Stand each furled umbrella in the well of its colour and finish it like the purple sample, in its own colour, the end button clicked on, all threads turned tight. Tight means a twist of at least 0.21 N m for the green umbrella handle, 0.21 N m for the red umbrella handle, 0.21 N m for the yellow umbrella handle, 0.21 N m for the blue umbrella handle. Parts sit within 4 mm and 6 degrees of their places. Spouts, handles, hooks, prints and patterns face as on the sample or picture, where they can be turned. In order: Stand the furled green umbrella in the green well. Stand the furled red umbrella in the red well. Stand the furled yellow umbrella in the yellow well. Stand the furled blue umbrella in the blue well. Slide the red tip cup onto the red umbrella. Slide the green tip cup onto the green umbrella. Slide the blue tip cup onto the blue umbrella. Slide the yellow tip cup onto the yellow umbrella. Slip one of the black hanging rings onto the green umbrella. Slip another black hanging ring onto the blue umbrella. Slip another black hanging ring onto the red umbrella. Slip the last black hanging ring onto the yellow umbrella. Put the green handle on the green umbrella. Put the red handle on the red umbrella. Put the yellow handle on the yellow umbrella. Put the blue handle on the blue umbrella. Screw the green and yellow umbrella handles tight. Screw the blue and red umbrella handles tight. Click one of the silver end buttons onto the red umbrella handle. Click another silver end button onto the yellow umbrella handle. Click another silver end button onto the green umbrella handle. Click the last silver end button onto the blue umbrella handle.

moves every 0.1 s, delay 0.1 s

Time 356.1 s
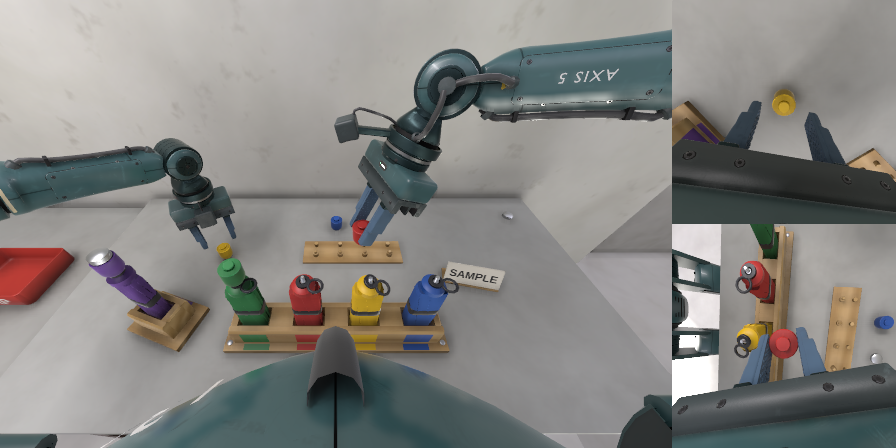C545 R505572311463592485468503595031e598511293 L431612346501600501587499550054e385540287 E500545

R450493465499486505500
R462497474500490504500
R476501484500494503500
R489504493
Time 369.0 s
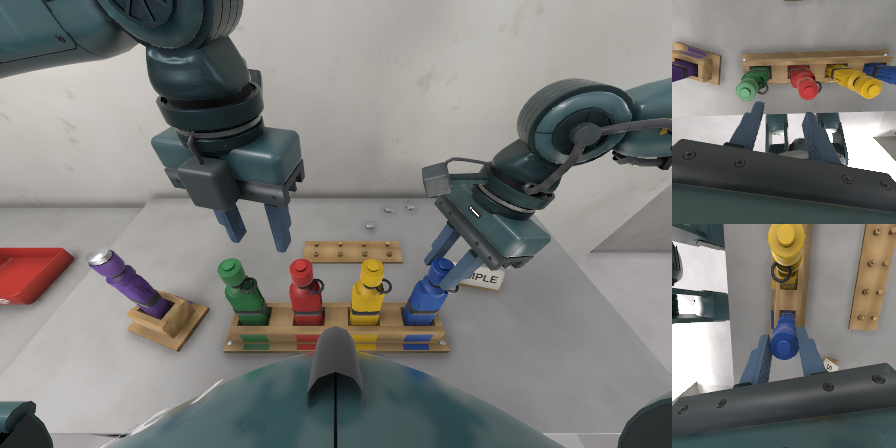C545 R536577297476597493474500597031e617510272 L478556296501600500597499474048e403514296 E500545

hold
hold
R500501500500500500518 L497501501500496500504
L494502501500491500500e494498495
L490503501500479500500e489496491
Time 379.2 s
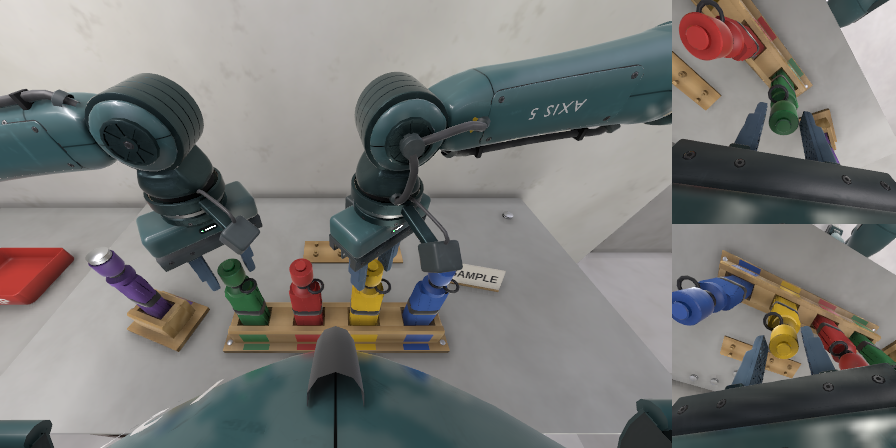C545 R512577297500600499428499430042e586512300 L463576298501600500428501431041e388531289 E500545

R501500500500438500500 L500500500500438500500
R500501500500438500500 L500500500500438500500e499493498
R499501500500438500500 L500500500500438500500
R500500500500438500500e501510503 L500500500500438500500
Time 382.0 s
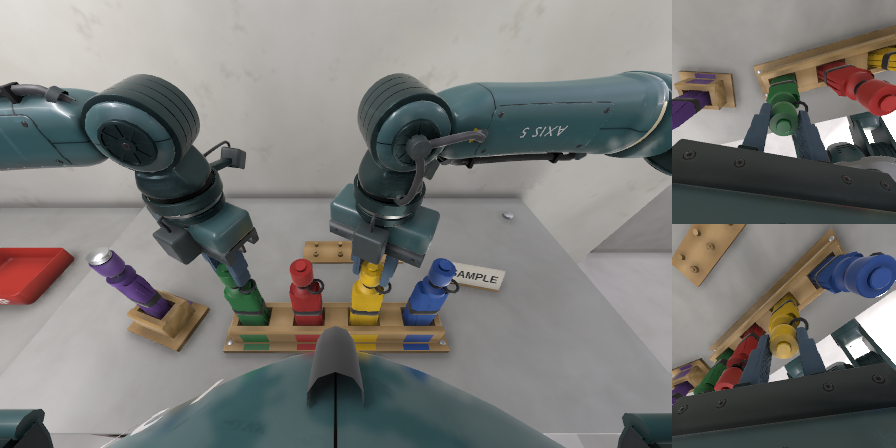C545 R512578297498600500582501443031e588524303 L463577298502600500582498443031e387525287 E500545

R500500499500561500500 L500500500500561501500
R500500499500562500500e499489497 L500500500500562500500
R500500500499562500500 L500500500500562500500e501506502
R500500500499561500500 L500500500501561500500
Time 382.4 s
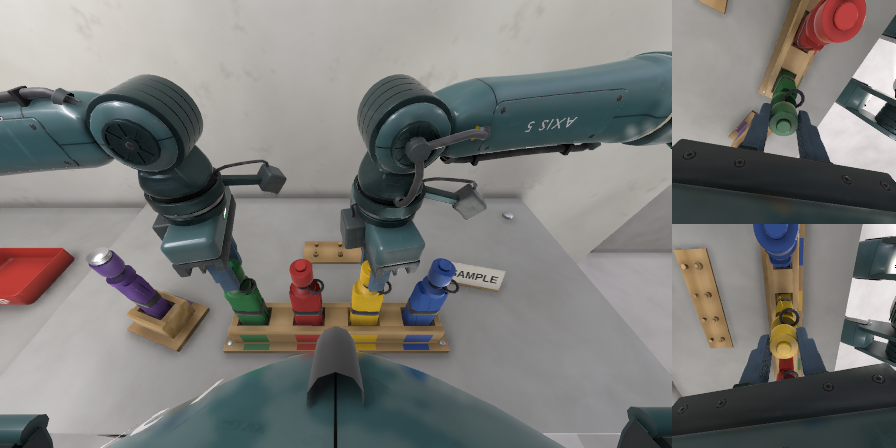C545 R512578297499600500508500400031e588519302 L463577298502600499508499400031e388527288 E500545

R500500499500561500500e498486496 L500500500501561500500
R500500499500563500500 L499500500501563500500
R500500499500562500500 L499500500501562500500e501504501
R500500500499562500500 L500500500501562500500
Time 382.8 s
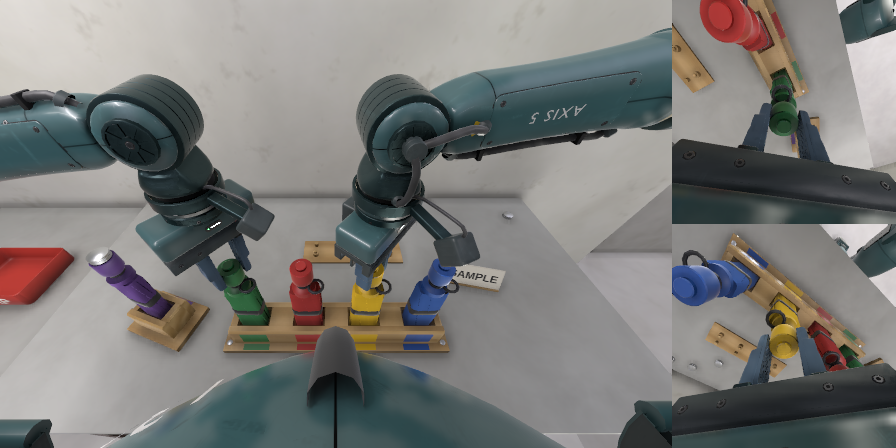C545 R512578297500600500429500430031e587514300 L463577298501600499429500430031e388530289 E500545

R500500500499562500500e497485494 L500500500500562500500
R500500500500561500500 L500500500500561500500
R499500500500562500500 L500500500500562500500e499505501
R499500500500561500500 L500500500500562499500
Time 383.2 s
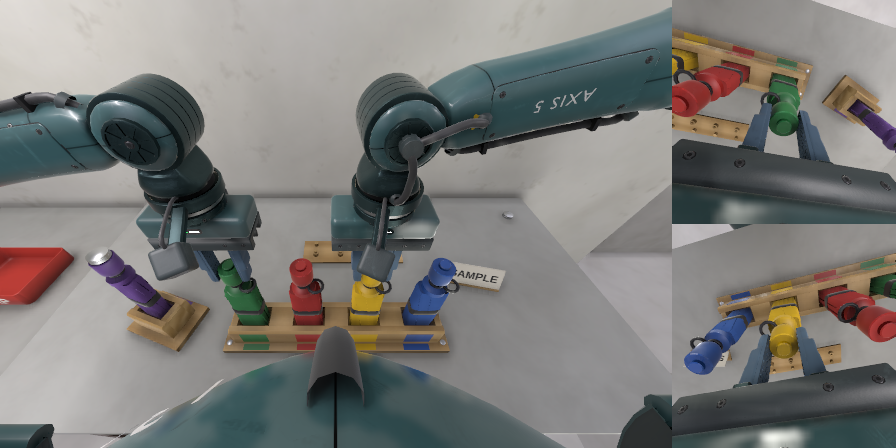C545 R512578297500600499400500510031e586507298 L463576298501600499400501510031e389533290 E500545

R500500500500562500500 L500500500500562499500
R500500500500561500500 L500500500500560500500
R500500500500551500500 L500500500500551500500e501503501
R500500500500539500500 L500500500500539500500
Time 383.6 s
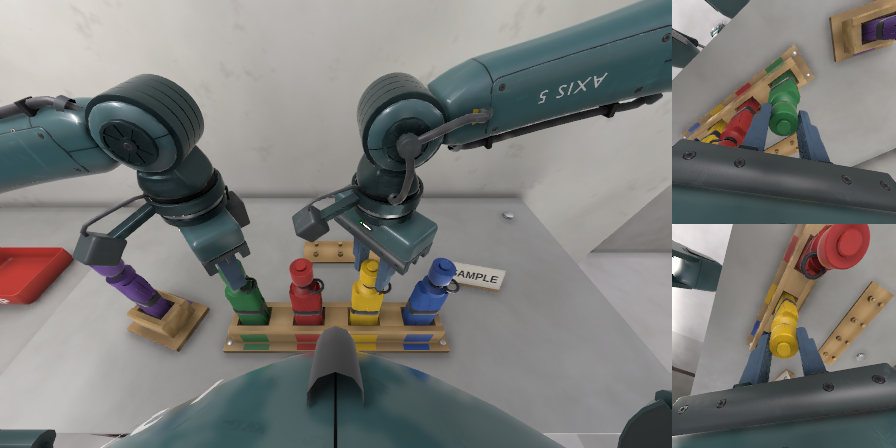C545 R512578297500600499442501582031e585502295 L463576298500600500442500581031e389535290 E500545

R500500500500522500500 L499500500500523499500
R500500500500508500500
hold
hold
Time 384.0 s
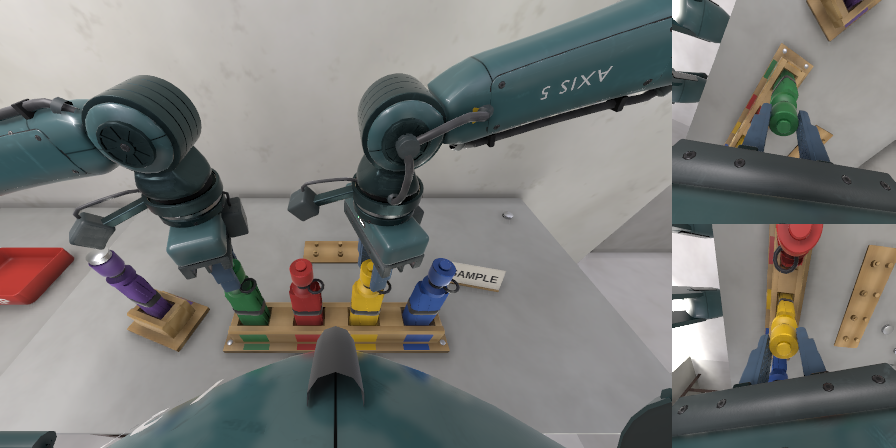C545 R512578297500600499466501594031e584499294 L463577298501600500467500594031e388536290 E500545

R500500500500486500511 L501500500499486500510
R500500500500471500500 L502500500499471500500
R500500500500456500500e503509505 L502500500499455500500
R500500500500445500500 L501499500500445500500
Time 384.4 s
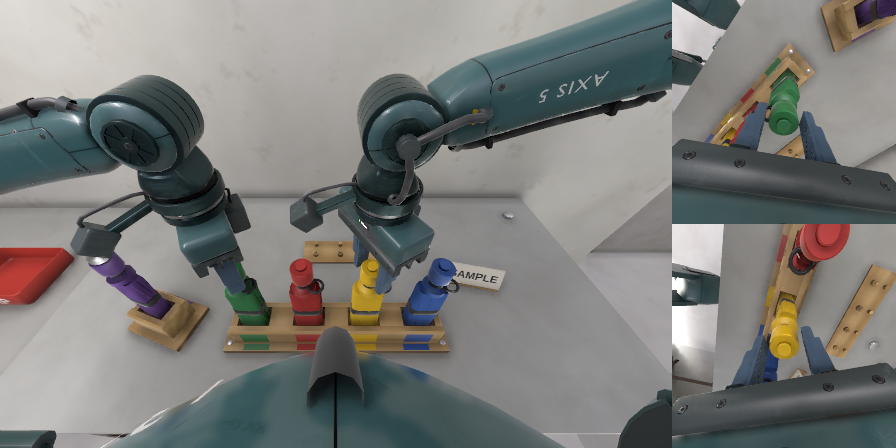C545 R512578297500600499442501582042e584501295 L463577298501600499442501582041e389536290 E500545

R500500500500440500500 L500499500500440500500e500491498
R500500500500439501500 L500500500500439500500
R500500500500438501500 L500500500500438500500
R500500499500438500500 L500500500500438500500
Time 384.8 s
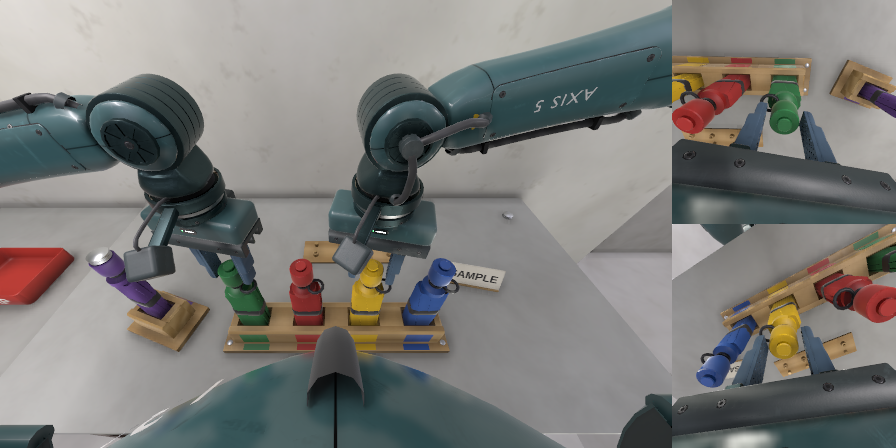C545 R512578297499600499401499511042e586507298 L463576298502600500401502511041e388533290 E500545

R500500499500438500500e501511505 L501500501500438500500e501491497
R500500500500438500500 L501500501500438500500
R501500500500439500500 L500499500500439500500
R500500500500439500500 L500500500499439500500
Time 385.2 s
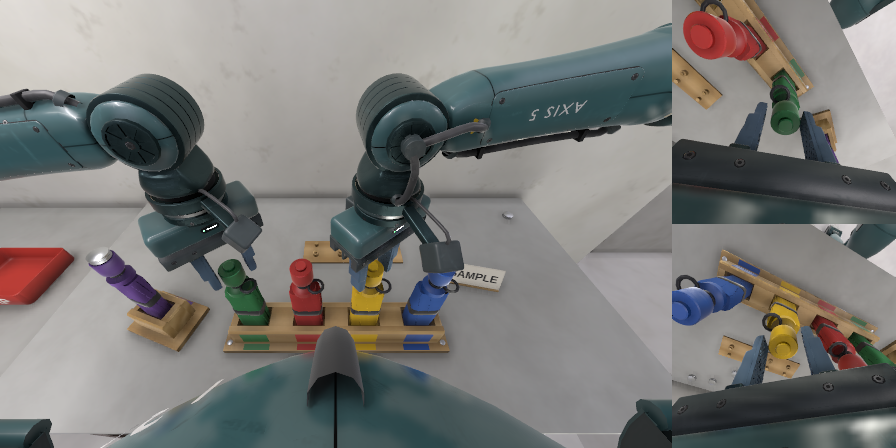C545 R512578297500600499429499430042e587512300 L464576298502600500429501430041e388530289 E500545

R500500500500439500500e501511503 L500500500499439500500e499492499
R500500500500438500500 L500500500500438500500
R500500501500439500500 L500499500500439500500
R500500501500438500500 L500500501500438500500e500492498
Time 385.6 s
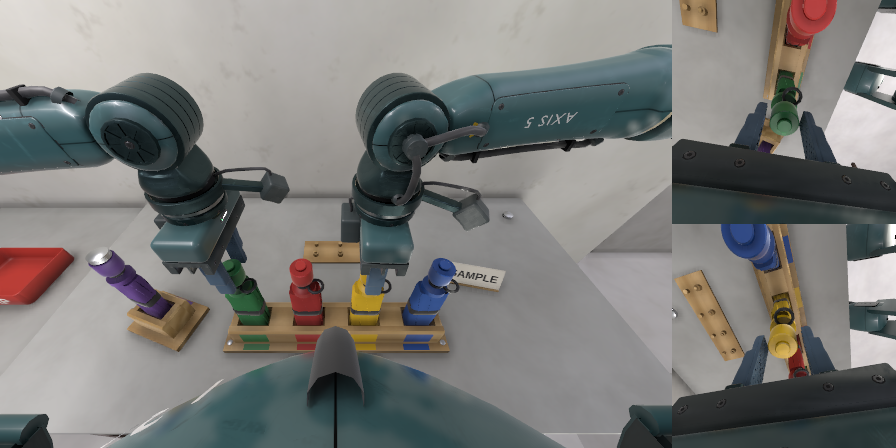C545 R512577297500600499508499400042e587518302 L464576298502600500508500400041e388527289 E500545

R500500500500438500500 L500500501500438500500
R500500500500439500500e501508502 L500500500500439500500
R500500500499439500500 L499500500500439500500
R500499501499438500500 L499500500500438500500e499491497
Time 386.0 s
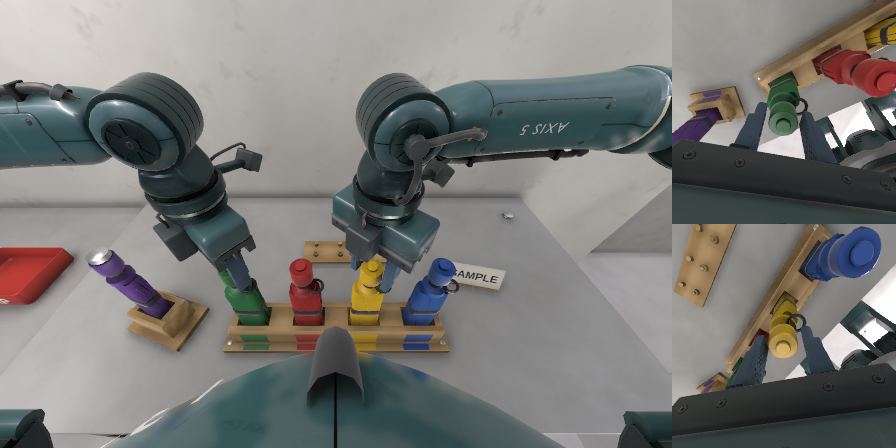C545 R512577297499600500582500443042e587522303 L464576299501600501582499443041e388524288 E500545

R500500500500439500500 L500499500500439500500
R500500500500438500500 L500499500500438500500
R499500500500438500500e499509502 L500500500499438500500e499492498
R499500500500439500500 L499500500500439500500
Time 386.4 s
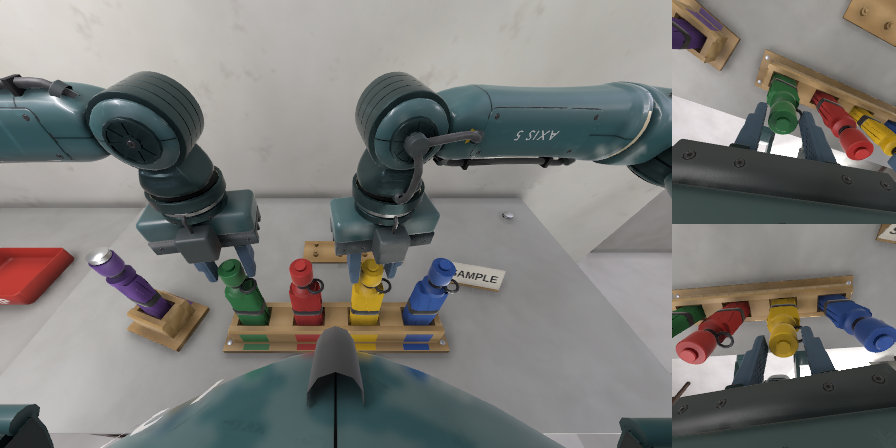C545 R512577297499600499596501527042e587527304 L463576299501600501596499527041e388521287 E500545

R500500500500439500500 L500500500500439500500
R500500500500440500500e499508501 L500500499500440500500e500491497
R500500500500449500500 L500500500500449500500
R500500500500463500484 L500499499500463500485
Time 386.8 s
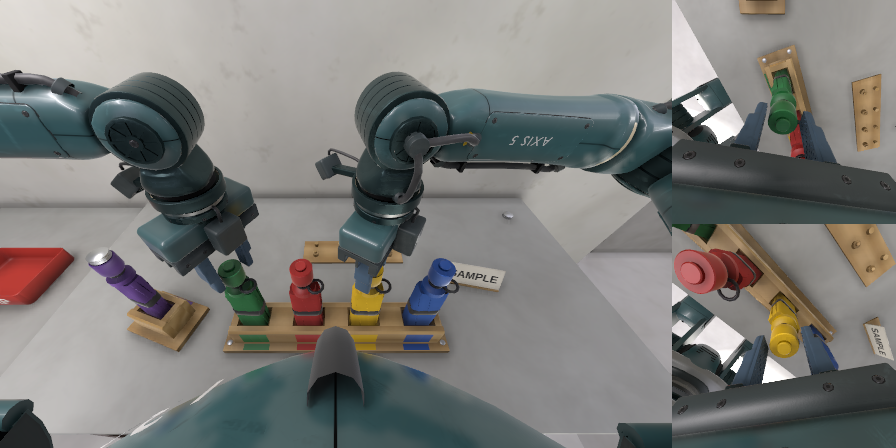C545 R511577297499600499544501590042e586531305 L463576298500600500544500590041e389518286 E500545

R500500500500491500500 L500500500500491500500
R500500500500519500500 L500500500500519500500
R500500500500543500500 L500500500500543500500
R500500500500556500500e502490498 L500500500500556500500e498505501
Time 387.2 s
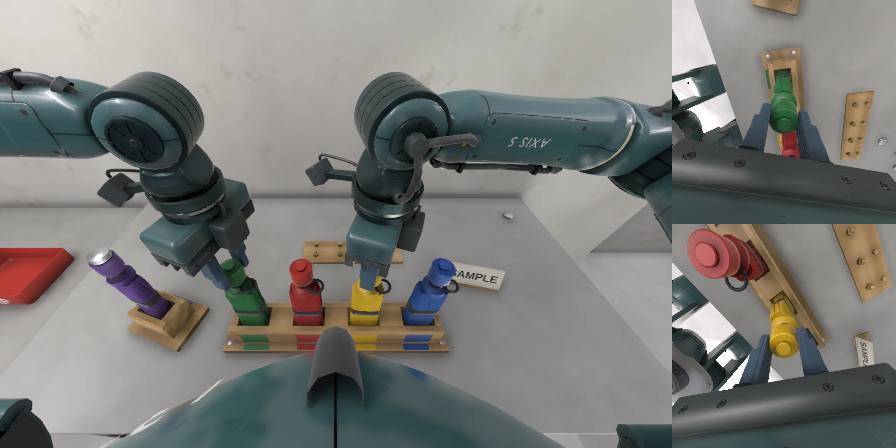C545 R511577297499600499542501591031e586532305 L463576298500600500542500591031e389517286 E500545

R500500500500561500500 L500500501500561500500
R500500500500562500500 L500500501500562500500
R501500500500562500500 L500500501500562500500
R501500500500561500500e502488497 L500500501500561500500
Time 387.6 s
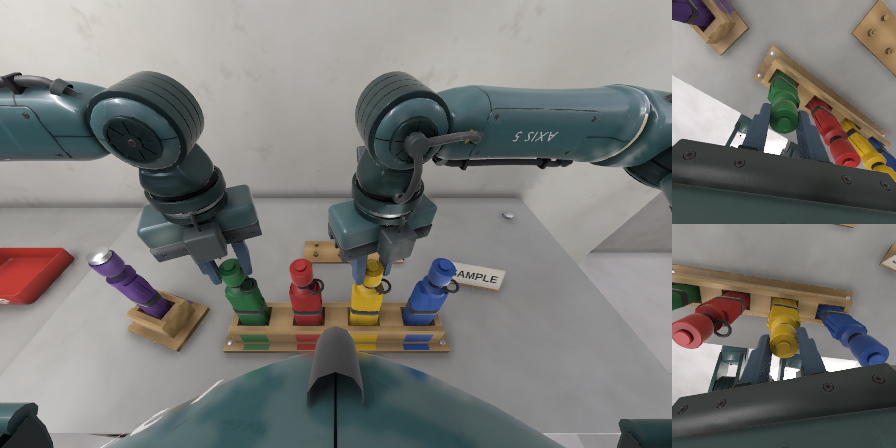C545 R512577297499600499599501515031e587527304 L463576298501600500599499515031e388521287 E500545

R500500499500561500500 L501500500500561500500
R500500499500562500500 L501500500501562500500e498505501
R500500499500561500500 L501500500501561499500
R500500500499561500500 L500500500500561499500
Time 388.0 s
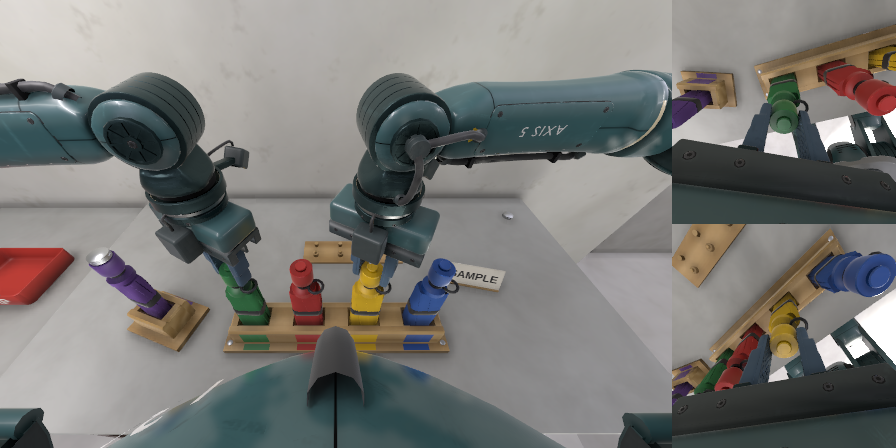C545 R512577297499600500582501443031e587524303 L464576298501600500582499443031e388524288 E500545

R500500500499561500500e500486496 L500500500500562500500
R500500499499561500500 L500500500500561500500
R500500499500562500500 L500500500500561500500e499504501
R500500499500563500500 L500500500500562500500
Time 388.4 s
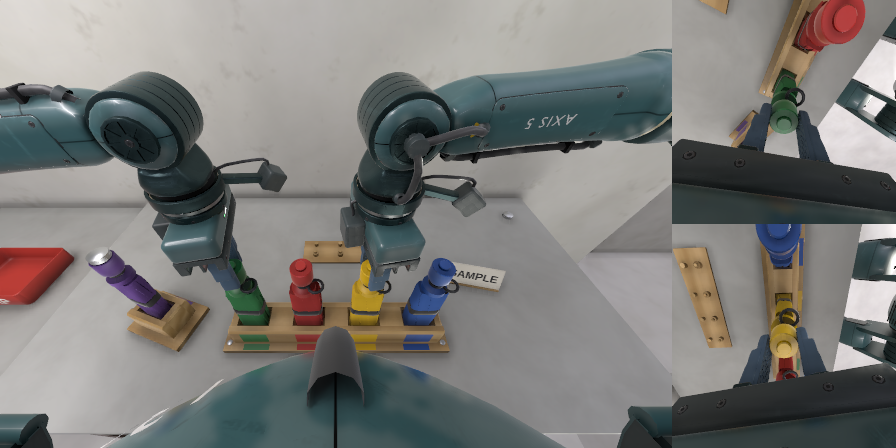C545 R512577297499600500508500400031e588519302 L464576298502600500508500400031e388527289 E500545

R500500499499561500500 L500500500501561500500
R499500499499562500500 L500500500501562500500
R499500500499561500500 L500500500500562500500
R499500499499562500500e497485495 L500500500500563500500e500505501
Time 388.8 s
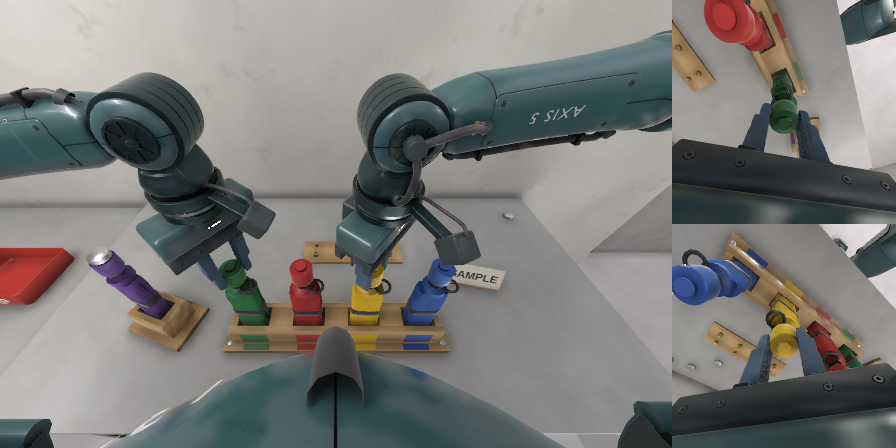C545 R512578297499600500428499430031e587514300 L463576298501600499429500430031e388530289 E500545

R500500500499561500500 L500500500501561499500
R500500499500562500500 L500500500501561499500
R500500500500562500500 L500500500500562500500
R500500500500561500500e496484493 L500500500500562500500e501505501
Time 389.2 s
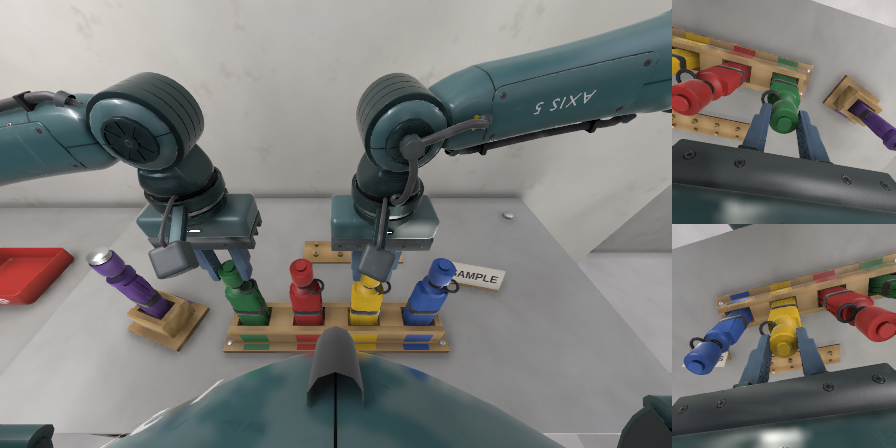C545 R512577297500600500401500510031e586508298 L463576298501600499400501510031e389533290 E500545

R500500500500562500500 L500500500500562499500
R500500500500561500500 L500500500500560499500
R500500500500551500500 L500500500500551500500
R500500500500538500500 L500500500500538500500e499501500
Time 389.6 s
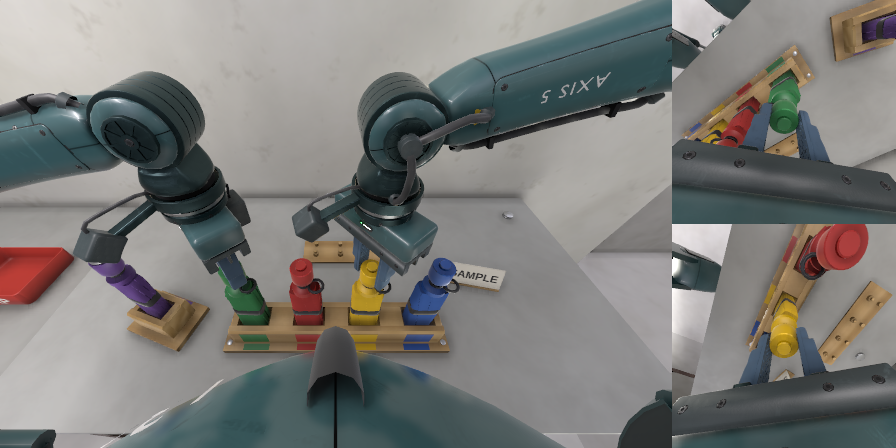C545 R512577297500600499443500582031e585502295 L463576298501600499442501582031e389535291 E500545

R500500500500522500500 L500500500500522500500
hold
L500500500500502500500
hold
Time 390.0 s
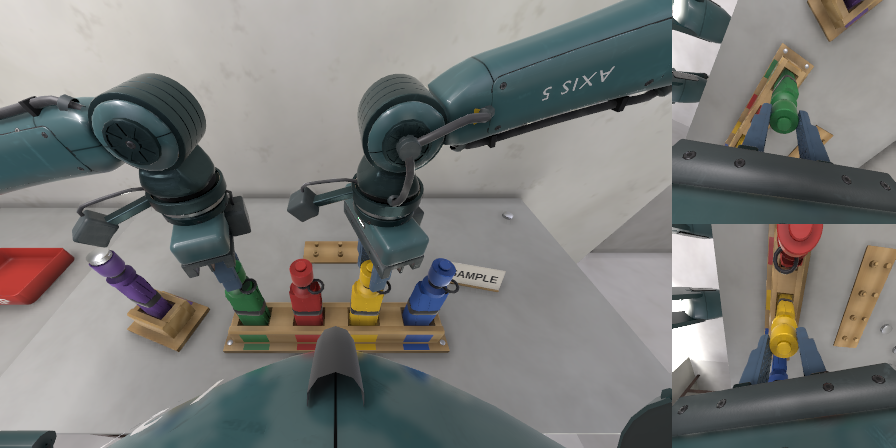C545 R512578297500600499466500594031e584499294 L463576298501600500466501594031e389536291 E500545

hold
R500500500499487500511 L500500500500486499510
R500500500499471500500 L499500500501471499500
R501500501500455500500 L499500500501455500500
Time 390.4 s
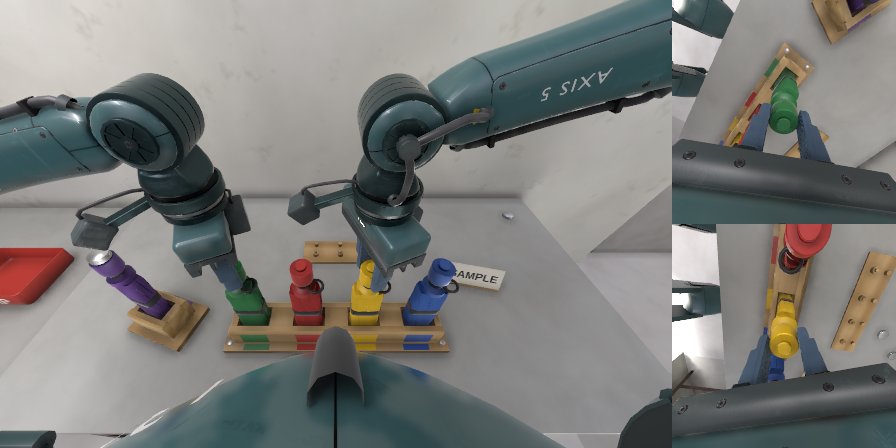C545 R512578297499600499455501589037e584500294 L463576298501600500455501589037e389536291 E500545

R501500500500445500500e503513506 L500500500500445500500
R500500500500440500500 L501500500500440500500
R500500500500439500500 L500500500500439500500e498492498
R500500500500438500500 L500500500500438500500
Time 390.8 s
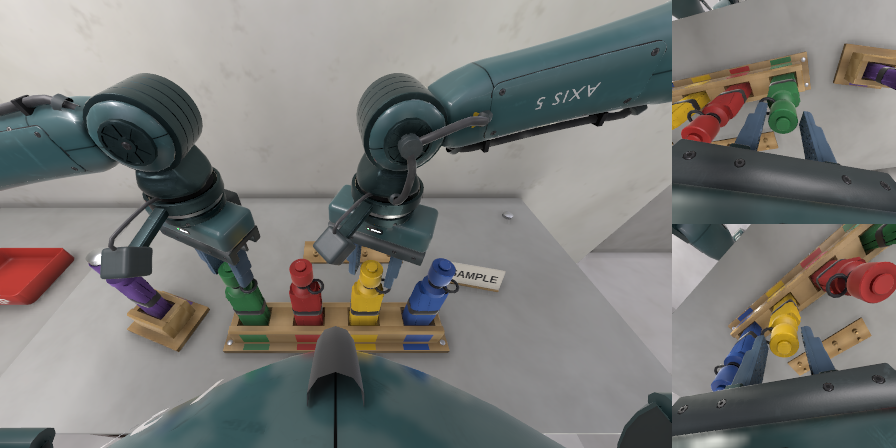C545 R512578297500600499405500532042e586505297 L463576298501600500405501533041e389534290 E500545

R500500500500438500500 L500499500500438500500
R500500500500438500500e502512505 L501500500500438500500e500492499
R500500500500439500500 L501500500500439500500
R501500500500438500500 L500500500500438500500
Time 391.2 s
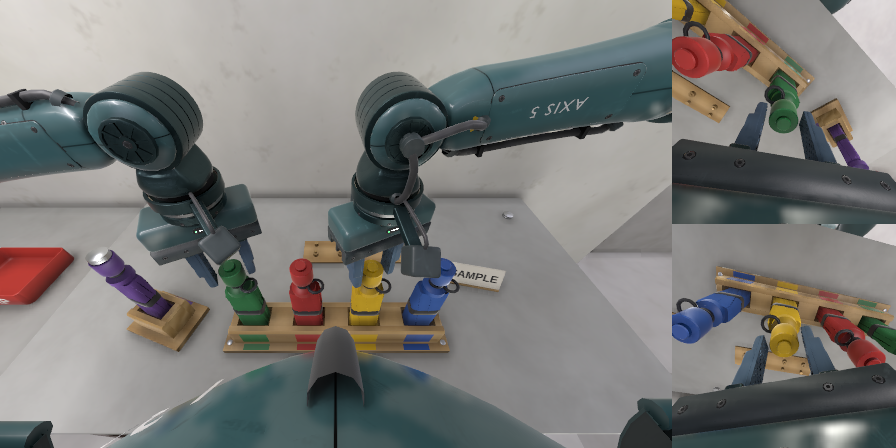C545 R512577297500600499415500447042e587511299 L463576298501600500415501447041e388531289 E500545

R501500500500439500500 L500500501500439500500
R500500500500438500500e502511503 L500500501500438500500e499492499
R500500500500438500500 L500500500500438500500
R500500500500438500500 L500500500500438500500
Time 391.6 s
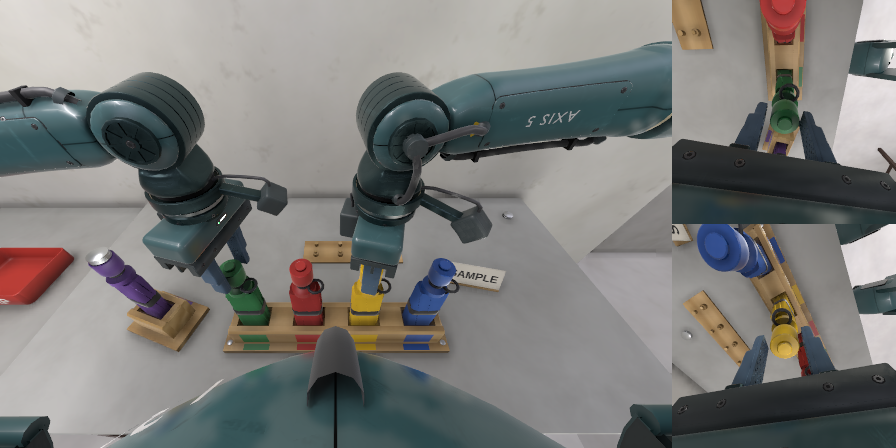C545 R512577297500600500486500401042e587517301 L463576298501600500486500401041e388529289 E500545

R500501500500439500500 L500500500500438500500e498491497
R500500500500438500500e501509502 L500500500500438500500
R500500500500438500500 L500499500500438500500
R500500500499438500500 L500500500500438500500
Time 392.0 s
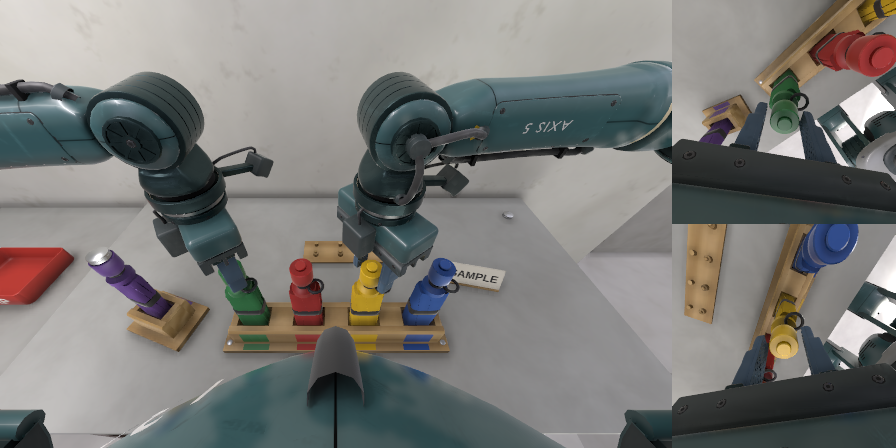C545 R512577297499600500567501426042e588521303 L463576298501600500567500426041e388525288 E500545

R500500501499438500500 L500500501500438500500
R499500501500438500500e499508502 L499500500500439500500e499491497
R499500500500439500500 L499500500500439500500
R499500499500438500500 L500500499500438499500
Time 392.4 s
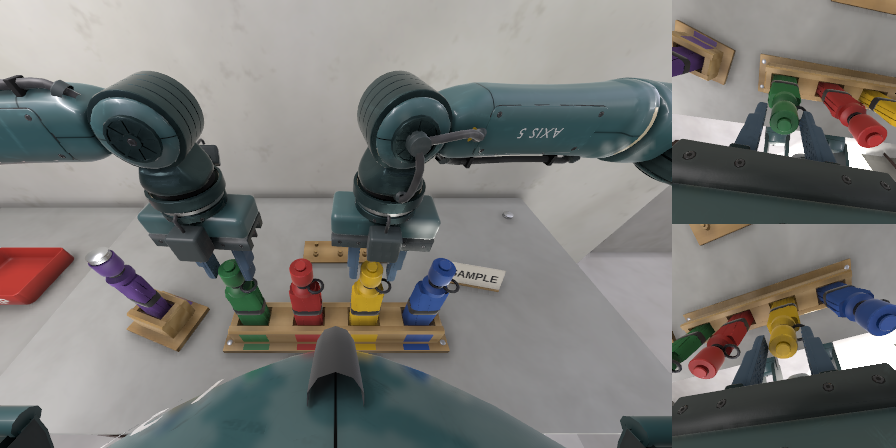C545 R512577297499600499599501516042e587527304 L463576299501600500599499516041e388521287 E500545

R500500500500439500500 L500500500500439500500e500492497
R500500500500438500500 L500499500500438500500
R500500500500440500500e499508502 L500500500500439500500
R500500500500450500500 L500500499500449500500
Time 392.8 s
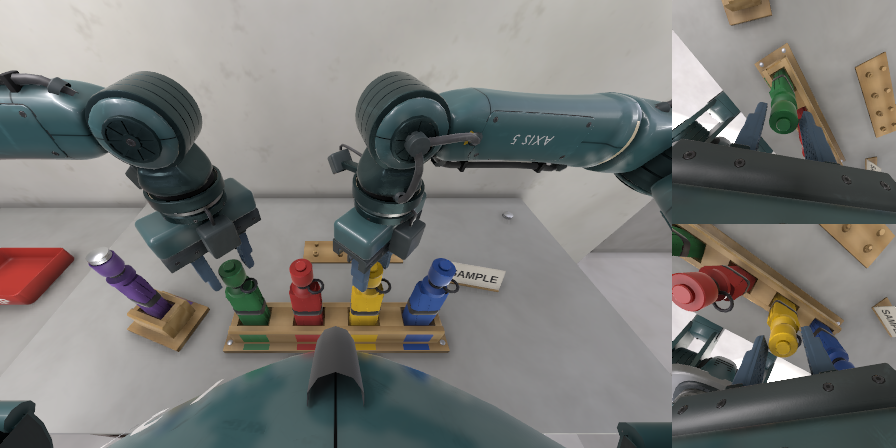C545 R512577297499600499560502580042e587530305 L463576298501600500560499580041e388519286 E500545

R500500500500463500484 L500500500500464500485
R500500500500491500500 L500500500500492500500
R500500500500520500500 L500500500500520500500
R500500500500543500500e502491498 L500500500500542500500e500504501
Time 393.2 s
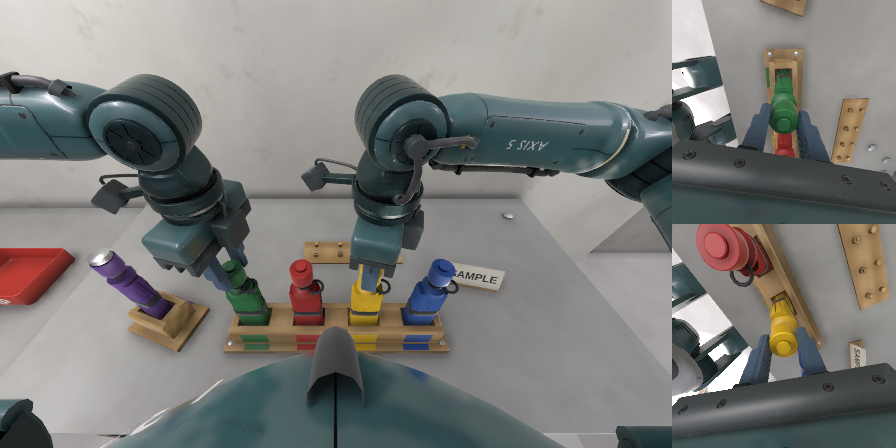C545 R511578297499600499530501595031e586533305 L463577298501600500530500595031e388518285 E500545

R500500500500555500500 L500500500500555500500
R500500500500560500500 L500500500500560500500
R501500500500562500500 L500500500500562500500
R501500500500562500500e502489497 L500500500500562500500e500506502
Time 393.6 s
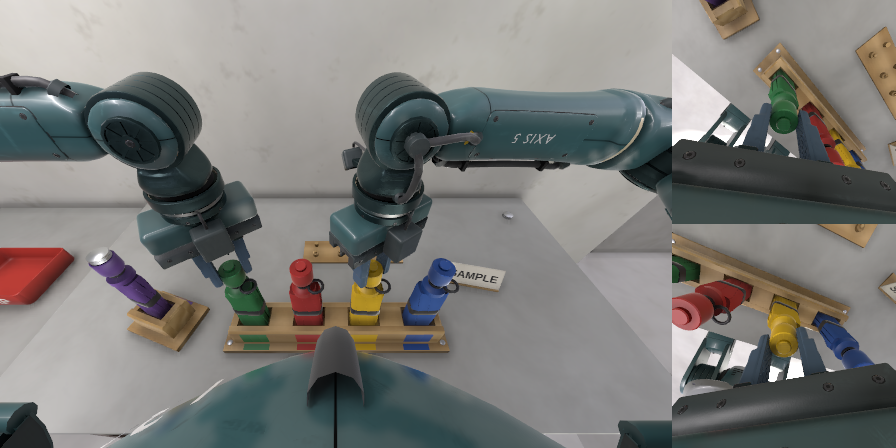C545 R512577297499600499593502537031e587529304 L463576298501600500593499537031e388521287 E500545

R501500500500561500500 L500500501500562500500
R500500500500561499500 L500500501500561500500
R500500500500562499500 L500500500500562500500
R500500500500562499500e500487497 L500500500500562500500e501505503
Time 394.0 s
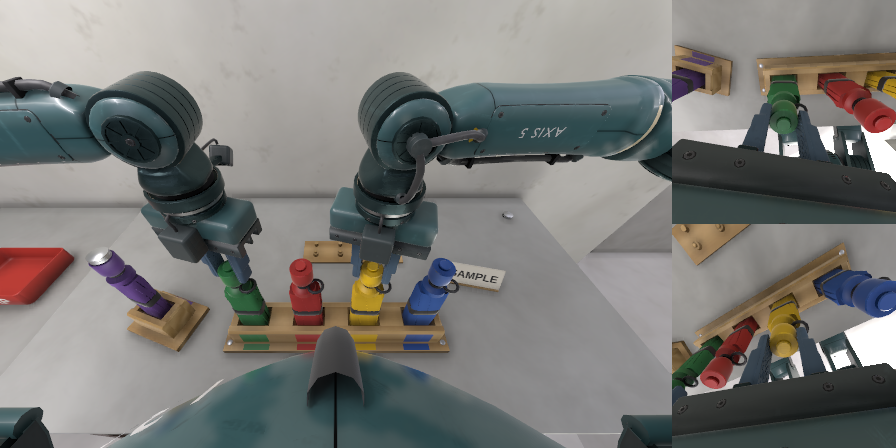C545 R512577297499600499593501462031e588525303 L463576298501600499593499462031e388523287 E500545

R501500500500561500500 L500500500500561500500
R501500500500562500500 L500500500500561500500
R500500500500562499500 L500500500500562500500
R500500500500562499500e498486497 L500500500501562500500e501505502
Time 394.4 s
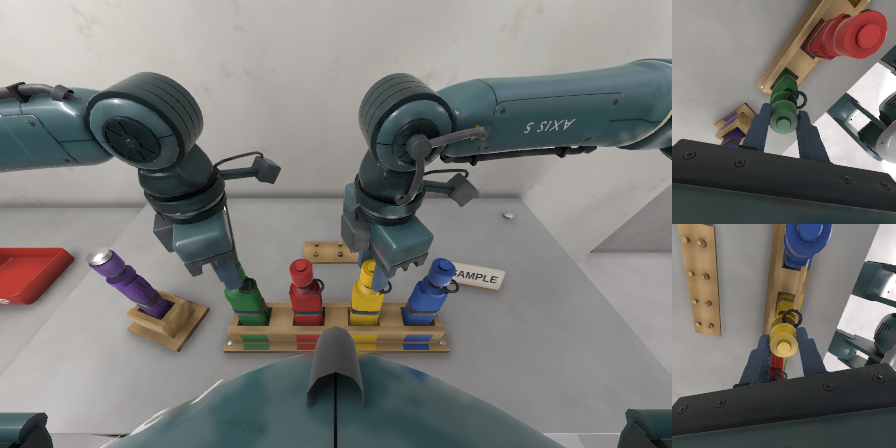C545 R512577297499600500530500405031e588521302 L463576298501600499530499405031e388527288 E500545

R500500499500562499500 L500500500501562500500
R500500499500562500500 L500500500501562500500
R500500499500561500500 L500500500500561500500
R500500500499562500500e498486495 L500500500501562500500e501505501
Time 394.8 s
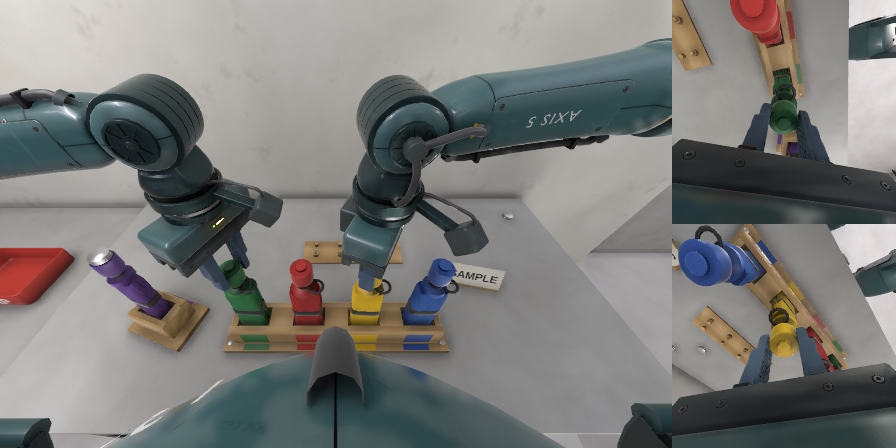C545 R512578297499600500446500416031e587516301 L463576298501600500446500416031e388530289 E500545

R500500500499561500500 L500500500501561500500
R500500499500562500500 L500500500500563500500
R500500499500561500500 L500500500500561500500e500505501
R500500500500562500500 L500500500500562500500
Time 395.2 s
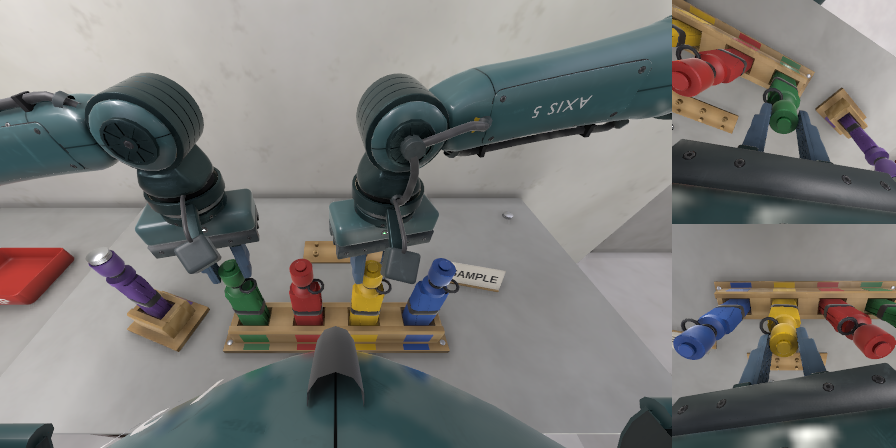C545 R512578297500600500401500488031e586510299 L463576298501600500401501489031e389532290 E500545

R500500500499562500500e496484493 L500500500500561500500
R499500500499562500500 L500500500500562500500
R499500500500560500500 L500500500500561499500
R500500500500551500500 L500500500500552499500e500505500
